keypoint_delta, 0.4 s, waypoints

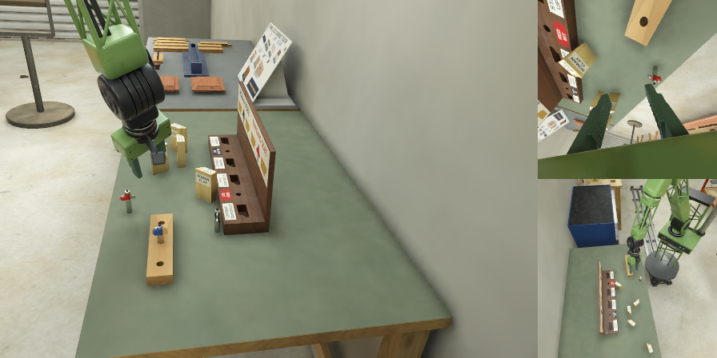R -237 460 836, -4 89 46, -66 32 -68, 56. Camera 601, 4 49 87, 100 -7 0

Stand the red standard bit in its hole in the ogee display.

R465545503484531461449483495
